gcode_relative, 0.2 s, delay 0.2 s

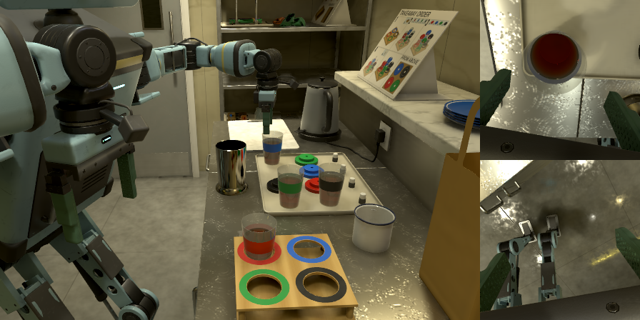R 339 -242 255, 0 0 -100, 0 -100 0, 110. L 378 524 143, 2 -1 -100, 16 -99 1, 98. Base. Camera 662 -598 517, -30 87 -40, 95 32 -1

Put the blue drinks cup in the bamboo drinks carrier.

G4 P0
